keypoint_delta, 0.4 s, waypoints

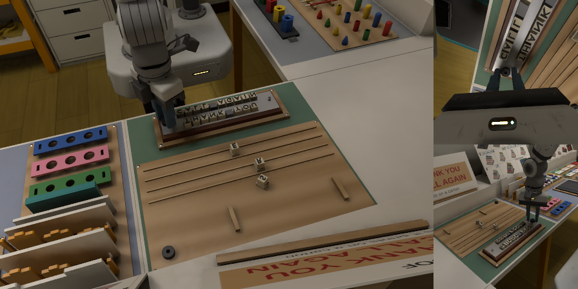R -141 505 520, 0 100 0, 68 0 -74, 25. Camera 1349, -5 75 66, 100 6 0

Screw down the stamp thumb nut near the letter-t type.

R499500500487500471516500529
